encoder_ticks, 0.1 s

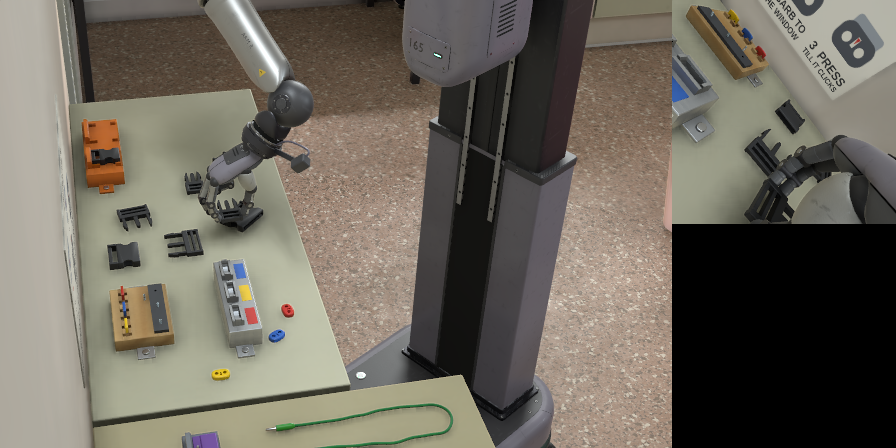R joints 105 36 45 125 -136 -76 132, 434 -116 48, 1 -1 -100, 87 -50 1, 29, tips 12 17 104, 20 59 105, 6 59 105, -8 36 48. Torso joints 807. Base. Camera 1320 966 1058, -58 -56 -59, -71 70 3
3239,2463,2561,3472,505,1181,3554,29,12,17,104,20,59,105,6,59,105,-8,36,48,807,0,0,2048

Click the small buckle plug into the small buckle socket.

3306,2581,2472,3529,393,1294,3425,14,14,35,100,19,50,103,5,51,103,-8,35,48,808,0,0,2048
